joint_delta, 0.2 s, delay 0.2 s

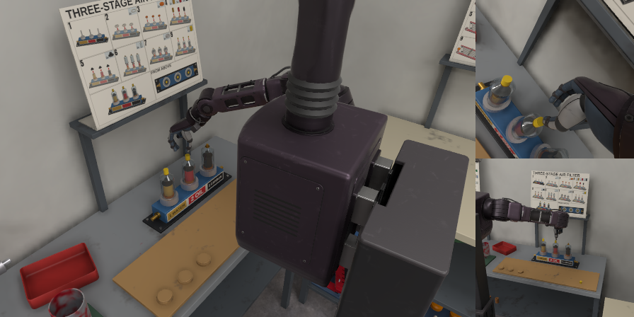R joints 62 60 -81 79 69 -36 16, 565 -332 197, 0 0 -100, 99 17 0, 26, tips 13 20 104, 20 58 105, 6 58 105, -9 34 55, -18 32 50. Torso joints 851. Base. Camera -91 410 852, 42 -70 -58, -85 -53 2

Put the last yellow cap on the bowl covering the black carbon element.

R465580511590403496655500t500500499i500500500m500500500r500500500l500500500 B500500500
